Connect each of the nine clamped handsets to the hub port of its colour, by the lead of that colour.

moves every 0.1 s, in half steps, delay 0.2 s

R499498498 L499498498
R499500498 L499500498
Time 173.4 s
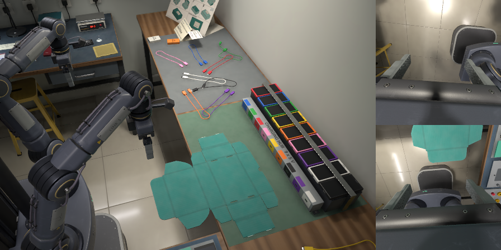C545 R465681410500600500530500405110e414654360 L372691516500600500530500405110e336650449

hold
Re497490495 Le499492498
hold
Re497480490 Le500482496
Re496476489 Le499478494
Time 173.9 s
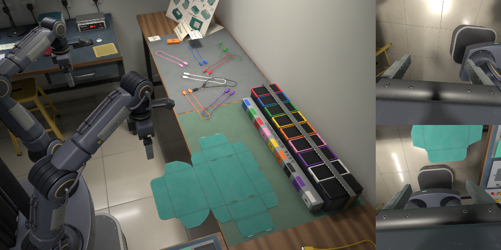C545 R465681410500600500530500405110e414653360 L372691516500600500530500405110e336649449

Re494470487 Le499474494
Re496472489 Le499474494
Re496468489 Le499472494
Re496466489 Le497468495
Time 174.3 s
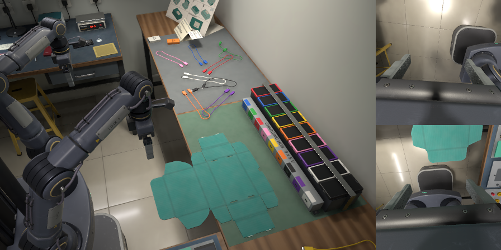C545 R465681410500600500530500405110e414649358 L372691515500600500530500405110e336645448

Re496462489 Le498466497
Re496460489 Le500462496
Re496458489 Le501460497
R499500498e497456490 Le499458498
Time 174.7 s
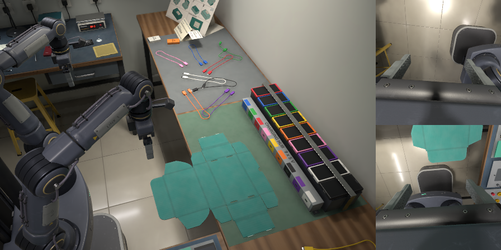C545 R465681410500600500530500405110e413641355 L372691516500600500531500405110e336638447

Re498456492 Le500458500
Re498456492 Le500456500
Re500456493 Le501456502
Re500458496 Le501458502
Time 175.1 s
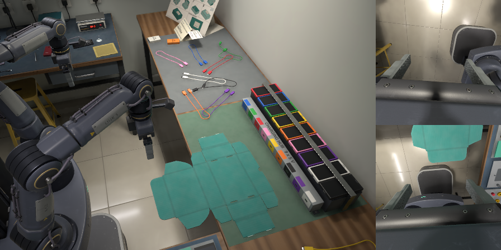C545 R465681410500600500530500405110e412633354 L372691516500600500530500405110e336630447

Re500458496 L499500498e502458503
Re501458497 Le503458505
Re501458497 Le501458506
Re502458499 Le502458508
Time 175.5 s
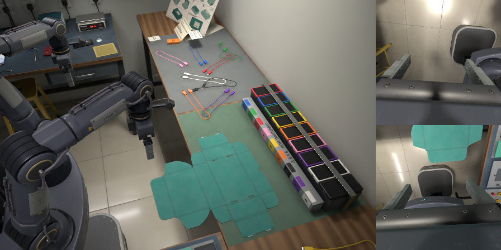C545 R465681410500600500530500405110e412624353 L373691516500600500530500405110e336621447

Re504458500 Le502456508
Re504458500 Le503456510
Re504460502 Le504458511
Re504460502 L496498498e504458511
